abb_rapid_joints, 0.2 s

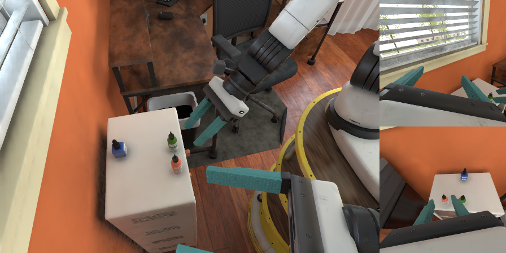R joints -33 15 -40 139 134 22 29, 581 -137 1000, 69 19 -70, 27 -96 0, 50. L joints 4 -1 -4 136 130 42 2, 617 115 1211, 89 -42 -17, -45 -81 -38, 110. Camera 642 191 1488, -9 -58 -81, -98 19 -3
T_ROB_R: MoveAbsJ [-33.1,14.6,-40.1,139.3,133.5,21.8,28.9], vmax, fine, tool0;
T_ROB_R: g_MoveTo 49.7;
T_ROB_L: MoveAbsJ [4.3,-0.6,-3.9,136.2,129.8,41.8,2.3], vmax, fine, tool0;
T_ROB_L: g_MoveTo 110.0;

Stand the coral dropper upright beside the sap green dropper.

T_ROB_R: MoveAbsJ [-33.2,13.0,-40.1,139.8,132.8,20.5,29.0], vmax, fine, tool0;
T_ROB_L: MoveAbsJ [4.3,-0.5,-3.9,136.2,130.0,41.8,2.2], vmax, fine, tool0;
